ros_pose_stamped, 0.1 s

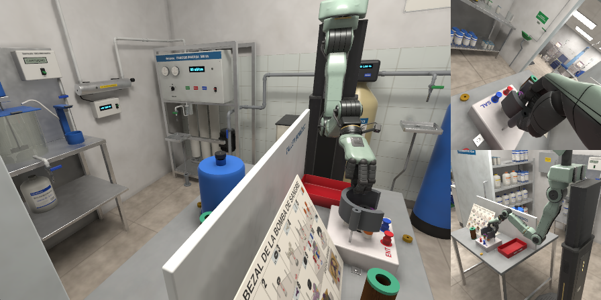R 648 151 175, 15 2 -99, 94 31 15, 26, tips 19 34 148, 31 78 150, 8 79 150, -13 52 68. Base. Camera 1381 85 576, -80 -46 -38, -47 88 -5
pose: {position: {x: 0.6480, y: 0.1506, z: 0.1747}, orientation: {x: 0.586, y: 0.807, z: 0.051, w: 0.055}}
gripper: {position: 0.0261}
thumb: {thumb_x: 0.0188, thumb_y: 0.0336, thumb_z: 0.1484}
index: {index_x: 0.0312, index_y: 0.0782, index_z: 0.1499}
middle: {middle_x: 0.0080, middle_y: 0.0794, middle_z: 0.1497}
ring: {ring_x: -0.0133, ring_y: 0.0521, ring_z: 0.0677}
base: {forward: 0.0000, left: 0.0000, turn_left: 0.000}

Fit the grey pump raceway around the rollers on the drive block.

pose: {position: {x: 0.6473, y: 0.1503, z: 0.1580}, orientation: {x: 0.586, y: 0.806, z: 0.053, w: 0.058}}
gripper: {position: 0.0111}
thumb: {thumb_x: 0.0258, thumb_y: 0.0736, thumb_z: 0.1324}
index: {index_x: 0.0279, index_y: 0.0549, index_z: 0.1411}
middle: {middle_x: 0.0072, middle_y: 0.0609, middle_z: 0.1407}
ring: {ring_x: -0.0133, ring_y: 0.0522, ring_z: 0.0677}
